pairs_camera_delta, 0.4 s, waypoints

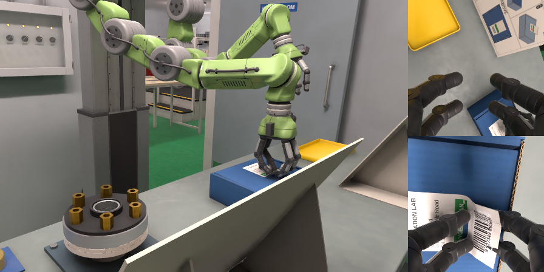R 189 90 847, 0 97 24, 78 15 -61, 16, tips 18 -13 144, 18 18 144, -18 16 144, -18 -11 143. L 304 -149 1049, 28 96 -2, 29 -10 -95, 30, tips 18 23 146, 18 -23 147, -18 -23 147, -18 23 147. Base. Camera 1269, 5 -96 -27

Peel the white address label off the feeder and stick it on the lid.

R: position x=-2 y=+11 z=+4 rotation rx=-0.2 ry=+0.1 rz=+0.5 grip=-4 thumb thumb_x=+0 thumb_y=+1 thumb_z=+1 index index_x=+0 index_y=-2 index_z=+0 middle middle_x=+0 middle_y=-5 middle_z=+0 ring ring_x=+0 ring_y=+1 ring_z=+0 | L: position x=+2 y=+1 z=-1 rotation rx=+0.0 ry=+0.0 rz=+0.1 grip=-1 thumb thumb_x=+0 thumb_y=-1 thumb_z=+0 index index_x=+0 index_y=+0 index_z=+0 middle middle_x=+0 middle_y=+0 middle_z=+0 ring ring_x=+0 ring_y=+0 ring_z=+0 | base forward=+0 left=+0 turn_left=+0.0
